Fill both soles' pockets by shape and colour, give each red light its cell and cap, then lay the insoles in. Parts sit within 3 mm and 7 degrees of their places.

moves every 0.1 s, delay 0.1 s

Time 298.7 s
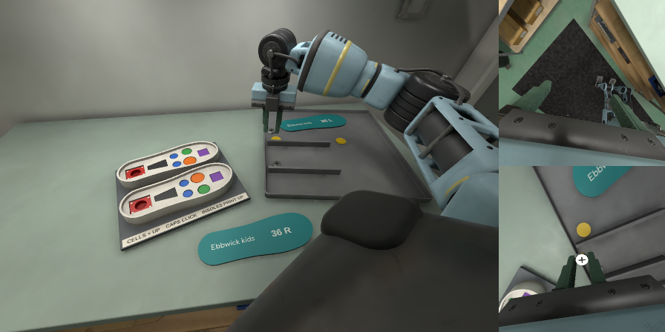C544 R507589374500600500597500478022e572548337 L369529189500600501575500566110e407499126 E459544

R450501480500506500500
R450501481500506500500
R451500481500506500500
R451500480500506501500
R451500480500506501500
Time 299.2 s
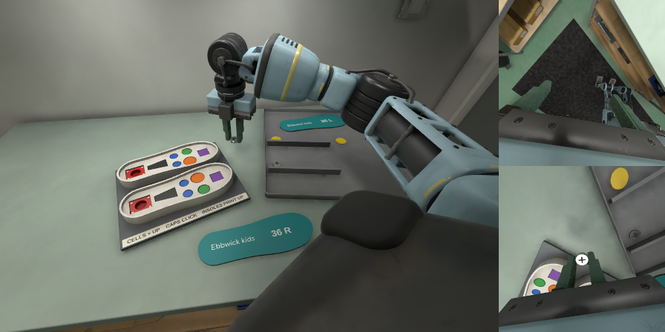C544 R481589363500600500594500466022e551549339 L369529189500600501575500566110e407499126 E459544

R450500481500505500500
R450500481500505500500
R450500481500506500500
R451500481501506500500
R451500481501506500500
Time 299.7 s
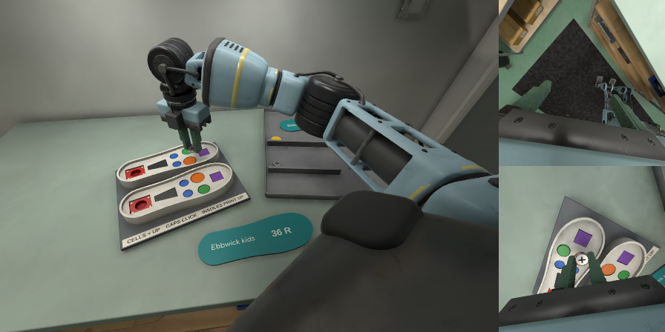C544 R454589352500600500590499456022e525548334 L369529189500600501575500566110e407499126 E459544

R452499481500506501500
R453499482500505501500
R459500484501504500500
R467500486501504500500
R475499490500503501500
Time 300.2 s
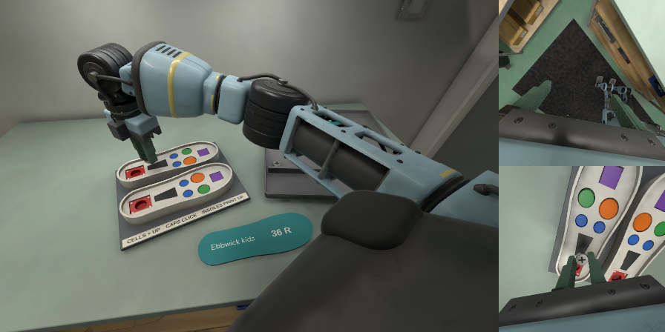C544 R430589342501600500586499448022e502545321 L369529189500600501575500566110e407499126 E459544

R483500494500502501500
R491503497
R496507499
R499510500
R500510500
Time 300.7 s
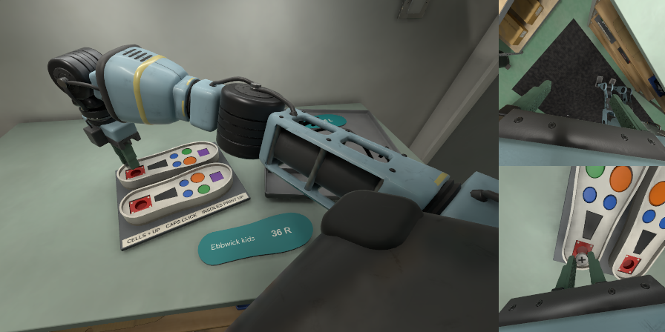C544 R423591340500600500584500446022e497545317 L369529189500600501575500566110e407499126 E459544

R500506500
hold
hold
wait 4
R501503501
R501506501
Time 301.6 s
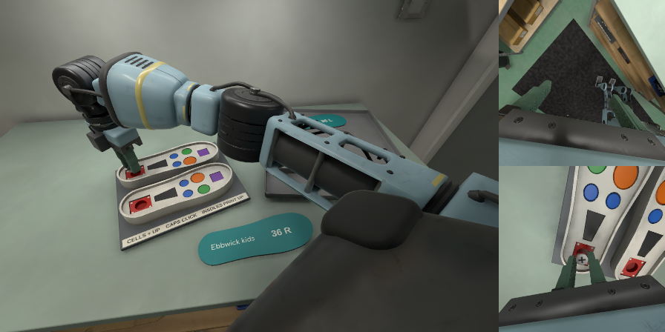C544 R423593340500600500584500446022e497546317 L369529189500600501575500566110e407499126 E459544

R501507500
R501505500
R501504500
R500503500
hold
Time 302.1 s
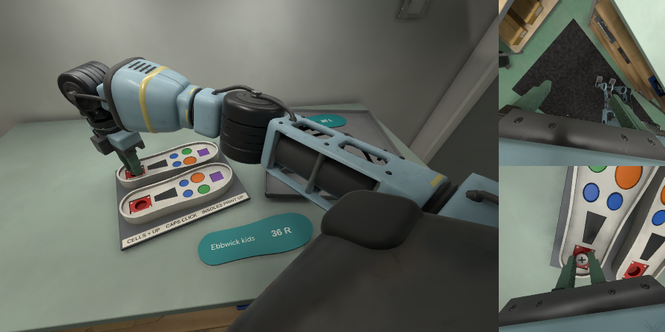C544 R424596340500600500584500446022e498548318 L369529189500600501575500566110e407499126 E459544

R500501500500500500510
R500501500500500500506
hold
hold
R500499500
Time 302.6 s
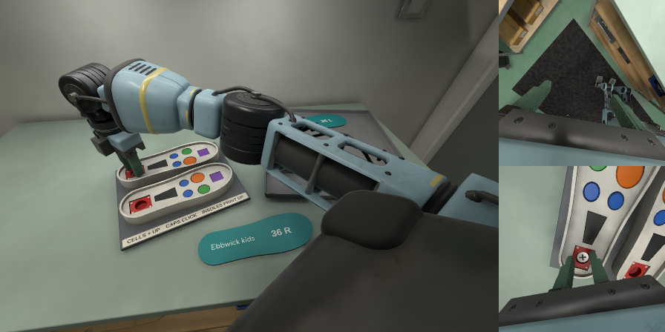C544 R424596340500600500584500446028e498548318 L369529189500600501575500566110e407499126 E459544

R500495500
R501489500500500500515
R505486501
R511486503
R522491507
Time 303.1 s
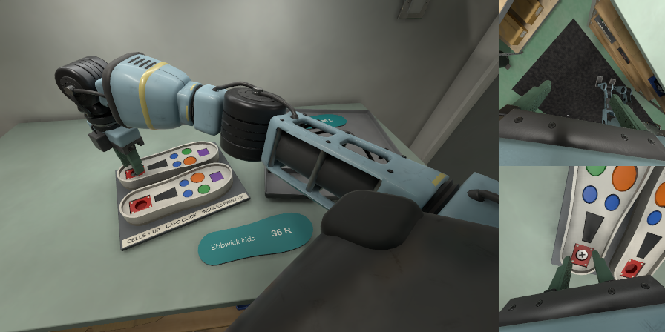C544 R425592340500600500584500446043e500546320 L369529189500600501575499566110e407499126 E459544

R533496510
R544500513
R550500514
R553500514
R553500514499500499500
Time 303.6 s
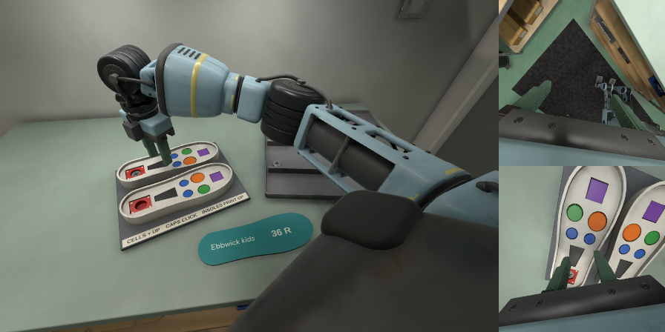C544 R446590346499600501584501446043e525549334 L369529189500600501575499566110e407499126 E459544

R552500515e550500514
R552500515
R553500515
R553501515
R553500515
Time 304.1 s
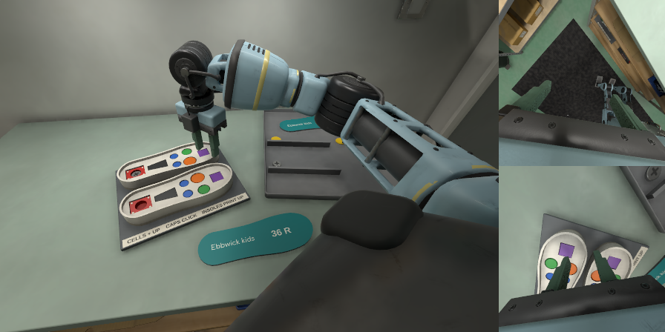C544 R475590355500600500584500446043e552550339 L369530189500600501575499566110e407499126 E459544

R553500515
R553500515
R552500515
R552500515
R552500515
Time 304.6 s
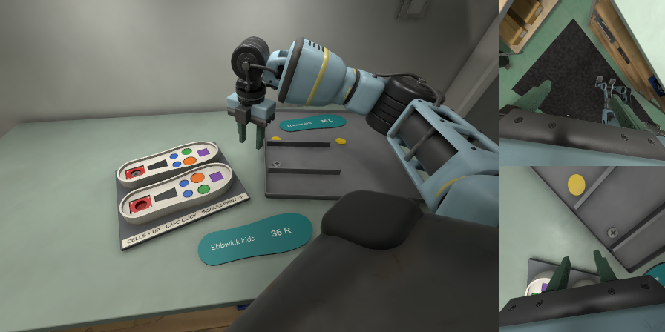C544 R503590363500600500584500446043e577550336 L369530189500600501575499566110e407499126 E459544

R553500515
R553500515
R553499516
R552500516
R552500515
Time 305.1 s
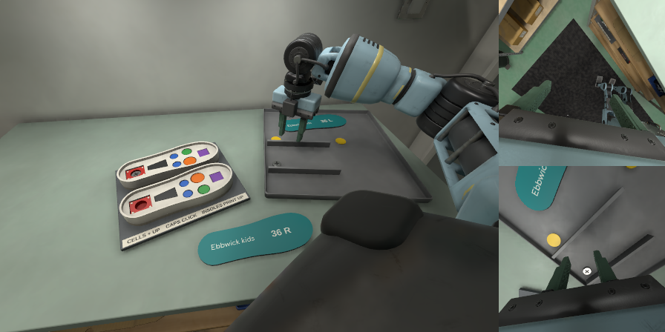C544 R531590372500600500584500446043e596547328 L369530189500600501575499566110e407499126 E459544

R552500515
R552500515
R550500514
R543500512
R536501510
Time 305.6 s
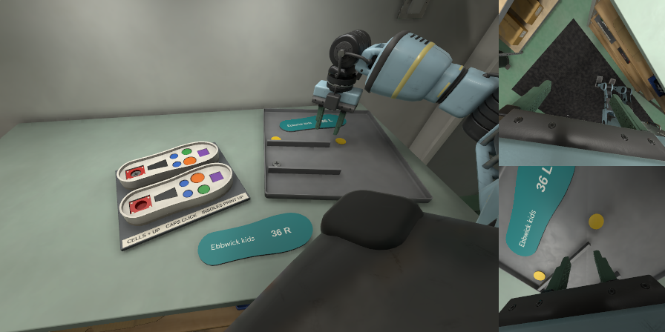C544 R559590380500600500584500446043e608544320 L369530189500600501575499566110e407499126 E459544

R526506508
R518511506
R510514503
R504512501
R501507500
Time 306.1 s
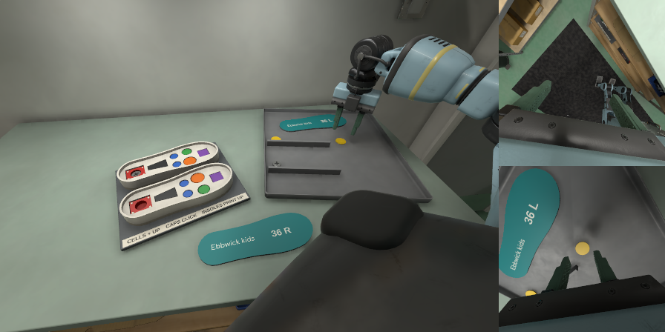C544 R570595383501600500584499446043e610544317 L369530189500600501575500566110e407499126 E459544

R500503500
hold
R499500500500500501500
hold
hold
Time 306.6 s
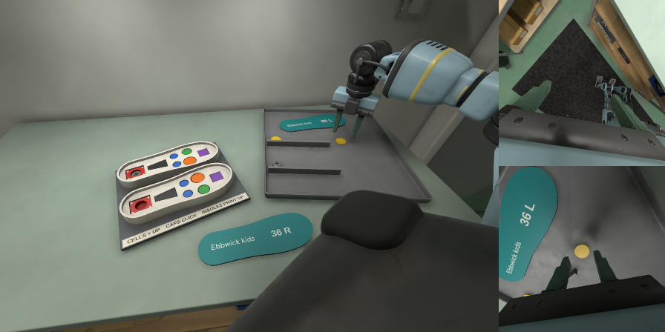C544 R570596383500600500584500446043e611544317 L369530189500600501575500566110e407499126 E459544

R500508500
R499516501
R499517501
R500515500
R500511500
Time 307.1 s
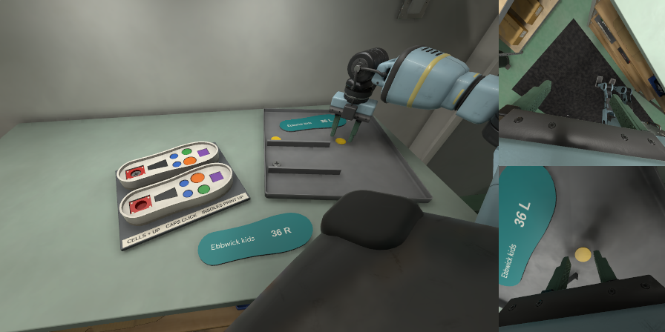C544 R569602383500600500584500446043e610545317 L369530189500600501575500566110e407499126 E459544

R500506500
hold
hold
R500500500501501500483
hold
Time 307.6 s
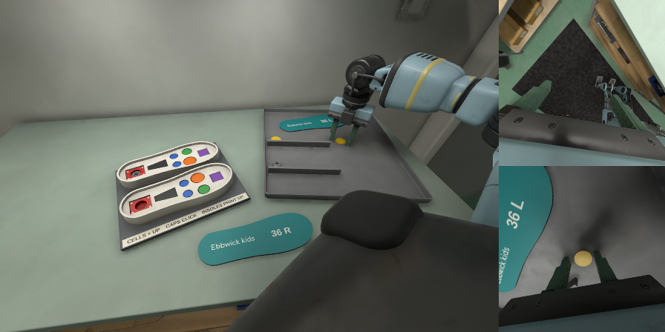C544 R569604383500600500584500446043e610545317 L369530189500600501575500566110e407499126 E459544

R501500500500500500500
hold
hold
hold
hold
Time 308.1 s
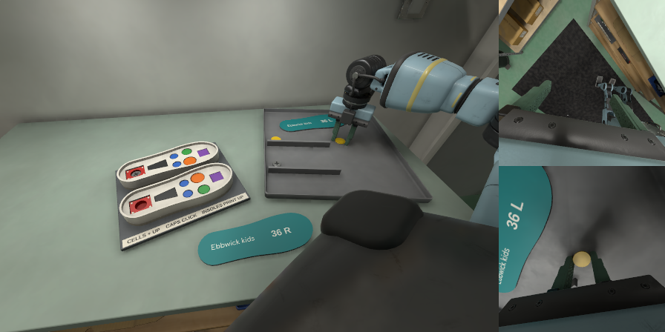C544 R569604383500600500584500446030e610545317 L369530189500600501575500566110e407499126 E459544

hold
R500499500500500500495
R500494500
R499487500
R497479499
R493474498
R484474495
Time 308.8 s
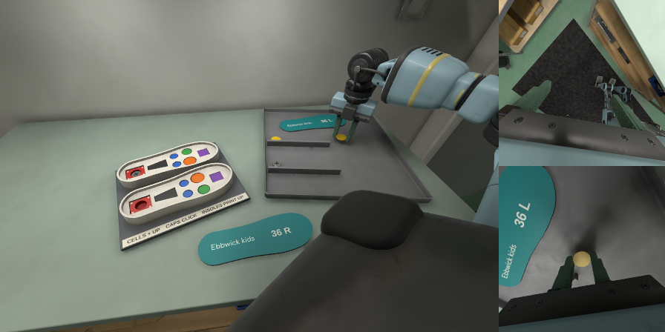C544 R569598383500600500584500445030e610544318 L369530189500600501575500566110e407499126 E459544

R473479492
R462487489
R453495487
R448500485e480504516
R447500485e477501517
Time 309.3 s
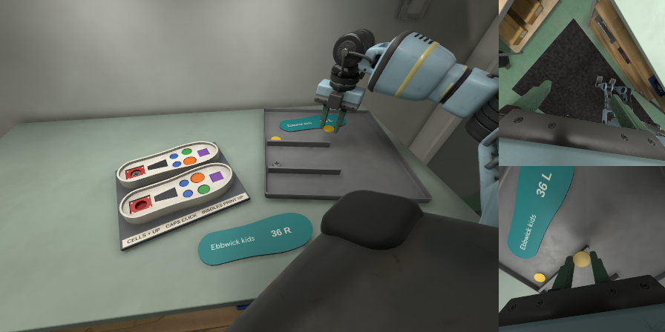C544 R550590378500600501584500445030e603546324 L369530189500600501575500566110e407499126 E459544

R447500485
R447501484
R446501484
R446500484
R447500485
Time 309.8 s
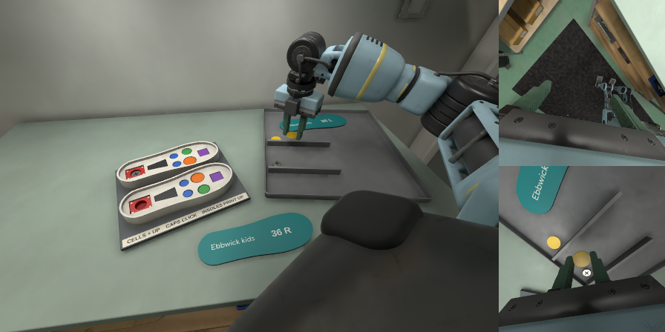C544 R521590369500600500584500445030e586548333 L369529189500600501575500566110e407499126 E459544

R447500485
R447500485
R447500485
R447500485
R446500485e453499505
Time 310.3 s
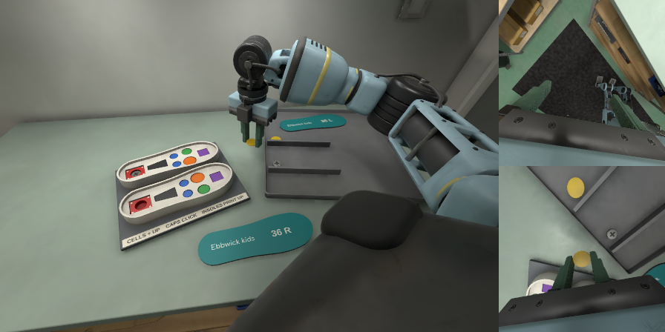C544 R493590360499600500584501445030e563551339 L369529189500600501575500566110e407499126 E459544

R446500484e449497503
R447500484500499500500e451498499
R447500485
R447500485
R447501485
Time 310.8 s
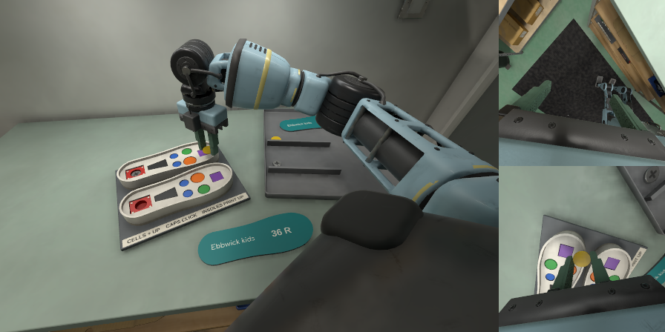C544 R464590352500600500584500446030e536550337 L369529189500600501575500566110e407499126 E459544

R447500485
R447500485
R448500485
R454499487
R462499489
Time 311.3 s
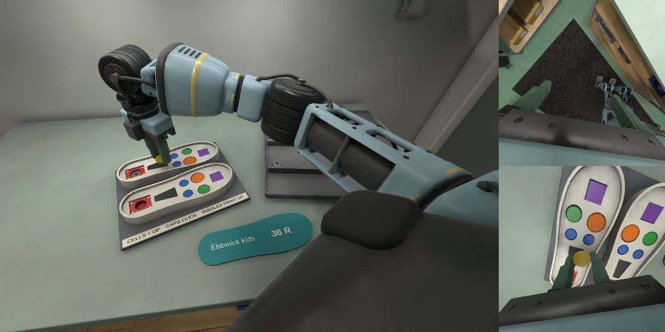C544 R436590343500600500584500446030e508546326 L369529189500600501575500566110e407499126 E459544

R471500493
R479500495
R489503497
R495506499
R499509500
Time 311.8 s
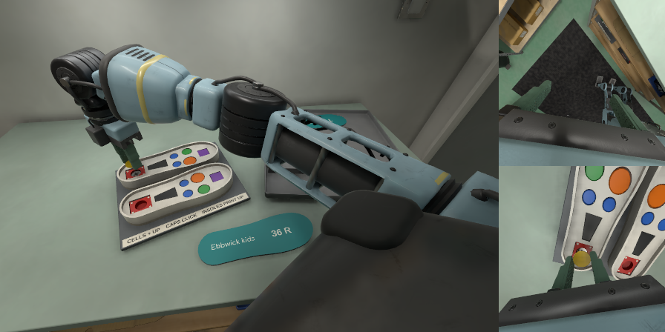C544 R424591340500600500584500446030e498545318 L369530189500600501575500566110e407499126 E459544

R500510500
R501507500
hold
R500500500
hold
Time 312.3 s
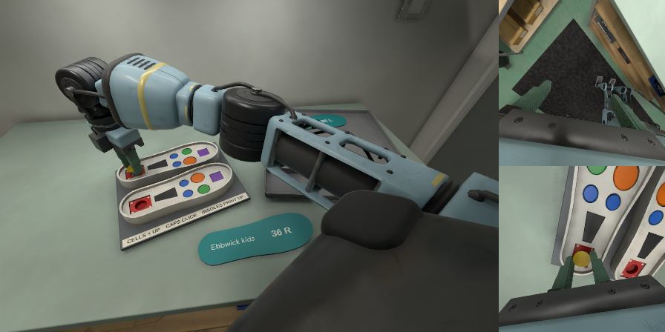C544 R424594340500600500584500446030e498546318 L369529189500600501575500566110e407499126 E459544

hold
R500503500
R500506500
R500506500
R499504500
hold
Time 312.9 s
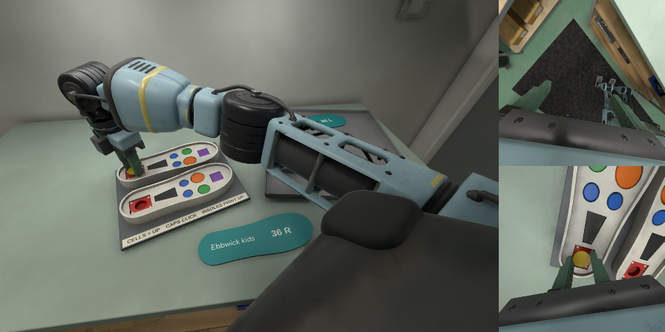C544 R424596340500600500584500446030e498547318 L369529189500600501575500566110e407499126 E459544

R500501500500501500510
R500501500500501500506
hold
R500500500
hold
R500497500
R500495500
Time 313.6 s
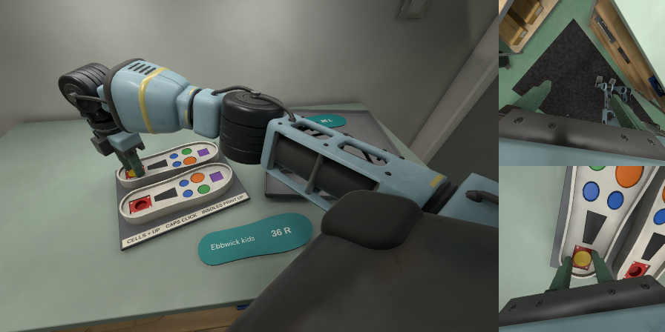C544 R424596340500600500584500445036e498547317 L369529189500600501575500566110e407499126 E459544

R500496500
hold
R500500500500500500463
hold
hold
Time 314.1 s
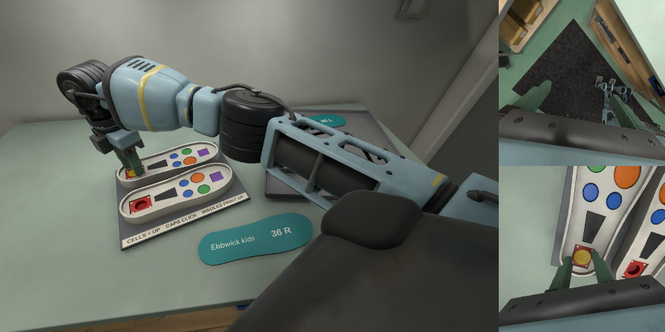C544 R424595340500600500584500445030e498547318 L369529189500600501575500566110e407499126 E459544

hold
hold
hold
hold
R500503500
R500506500
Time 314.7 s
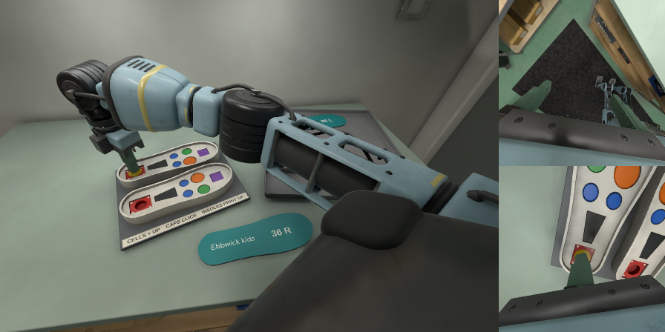C544 R424595340500600500584500445000e498547318 L369529189500600501575500566110e407499126 E459544

R500508500
R500508500
R500511500
R500514500500500499500
R500517500
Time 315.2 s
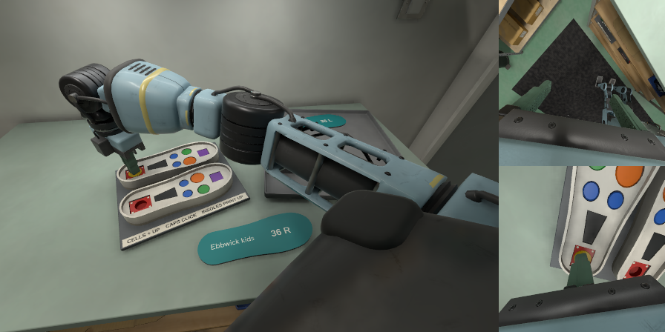C544 R423597340499600500584501445000e497548318 L369529189500600501575500566110e407499126 E459544

R500518500
R500519500
hold
hold
R500508500
R500497500
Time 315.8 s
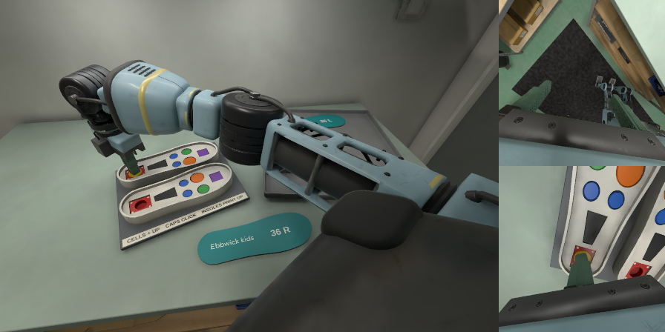C544 R423597340499600501584501445000e497548318 L369530189500600501575500566110e406499126 E459544

R500491500
R501486499500499500536
R506485500
R512487502500498500500
R522493504500497500500
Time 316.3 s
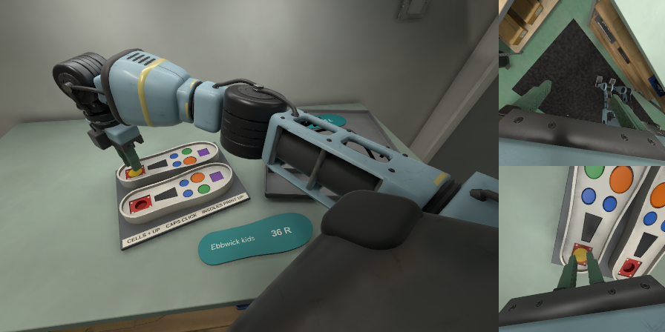C544 R426591340500600501585500447033e500545320 L369529189500600501575499566110e407499126 E459544

R533499505499495500500
R545501507499493500500
R552500508500491500500
R555500508500491500500
R555500508499491499500
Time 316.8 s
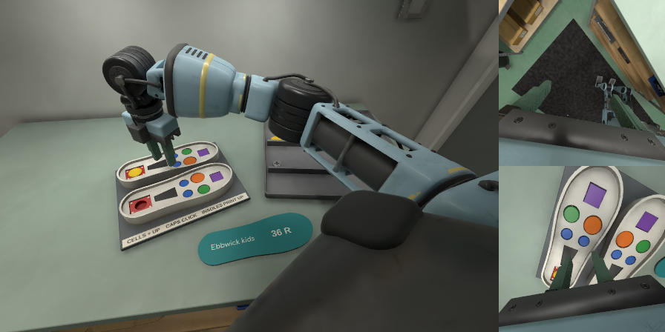C544 R449590344499600501591501458036e526549334 L369529189500600501575499566110e407499126 E459544

R554500508499491499500
R554501508499491499500
R555501508499491500500
R555500509499491500500
R555500509500491500500
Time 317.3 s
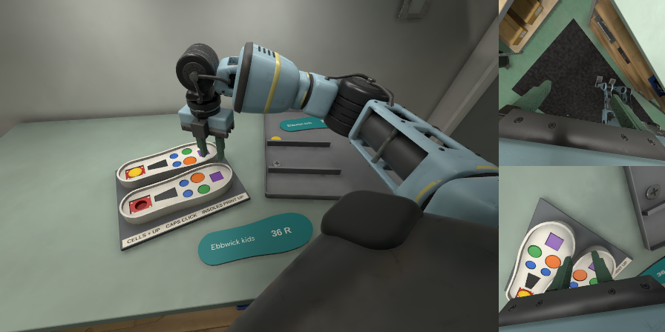C544 R479590349499600500597501474036e555551339 L369529189500600501575499566110e407499126 E459544

R554500508500491499500
R553500508500491499500
R551500508499491500500
R545500507499493500500
R537502506500494500500
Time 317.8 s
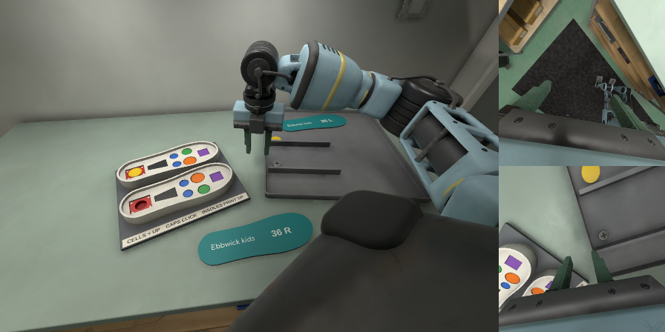C544 R506590353500600500599500490036e580550335 L369529189500600501575499566110e407499126 E459544

R526507504500495500500
R518513503
R510515502500499499500
R504513501
R501507500
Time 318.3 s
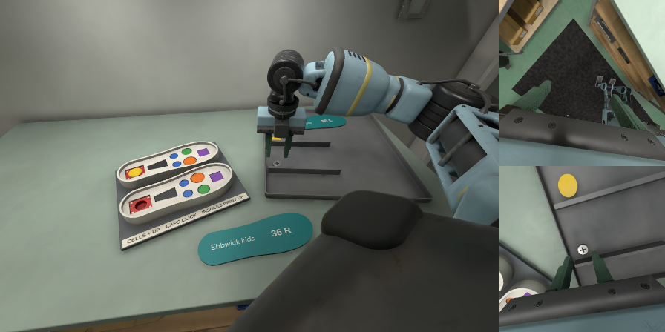C544 R515596355500600500600500495036e589550332 L369529189500600501575500566110e407499126 E459544

R500502500
hold
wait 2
R500507501500500500497
R501513502
R501515502e503499499
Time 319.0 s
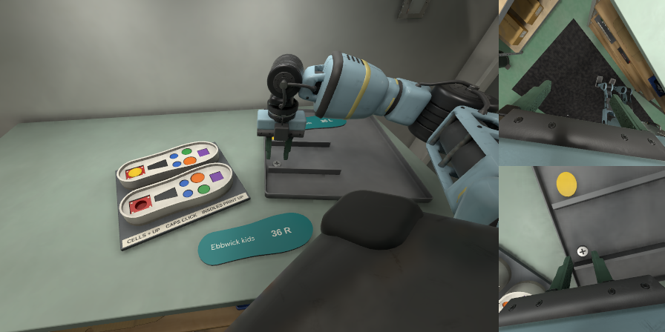C544 R515598355500600500600500495033e589551331 L369529189500600501575500566110e407499126 E459544

R501513502e503498499
R501509501e502501499
R500506500
hold
hold
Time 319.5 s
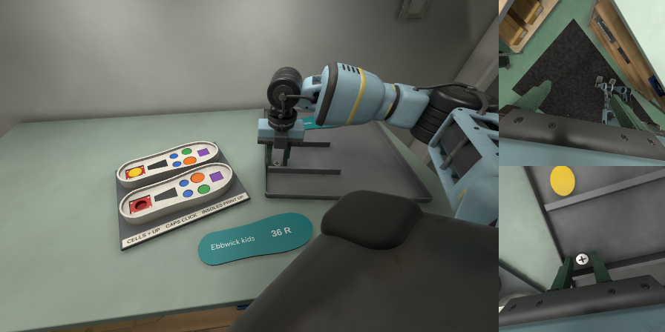C544 R516603356500600500600500495033e589551331 L369529189500600501575500566110e407499126 E459544

R500500500500500500485
hold
hold
hold
R500499500
R500494500
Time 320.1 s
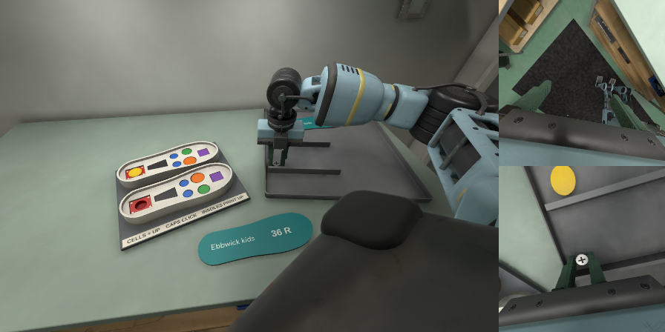C544 R516603356500600500600500495022e589551331 L369529189500600501575500566110e407499126 E459544

R500487500
R498479499
R494474497500501500500
R486475493500503500500
R477479488500504500500
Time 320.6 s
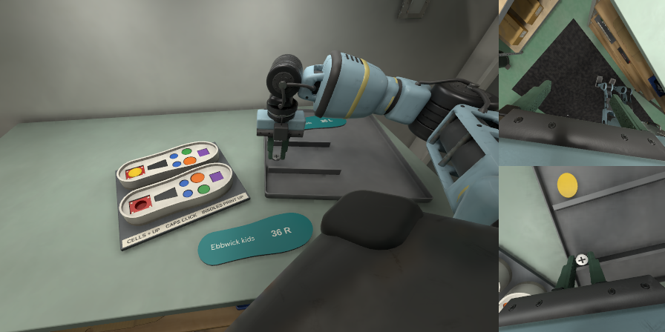C544 R514594355500600501600500493022e586549333 L369529189500600501575500566110e407499126 E459544

R466488482499506500500
R457495479500508500500
R453499477500509500500
R452500476500509500500e456502509
R451500475500509500500e453500507
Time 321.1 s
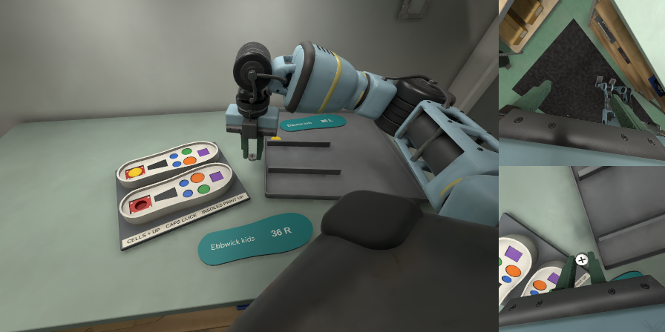C544 R493589344500600500598500480022e567551338 L369529189500600501575500566110e407499126 E459544

R451500475500509500500e452500504
R452501476500509500500
R451500476500509500500
R451500475500509500500e451492495
R451500475500509501500e454486493
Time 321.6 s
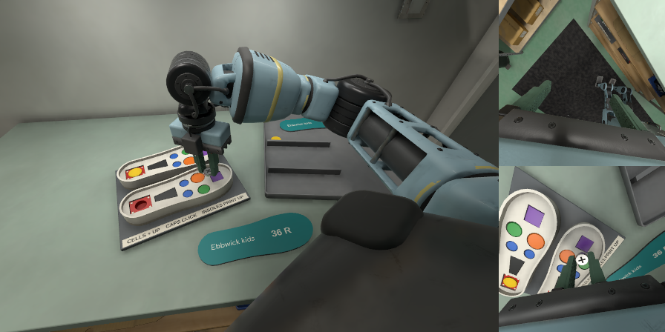C544 R467589331501600500593499464022e540550338 L369529189500600501575500566110e407499126 E459544

R452500477501509501500e453492489
R454500477500509500500e454498486
R460500479500508500500
R467501483500507500500
R474499488501505501500
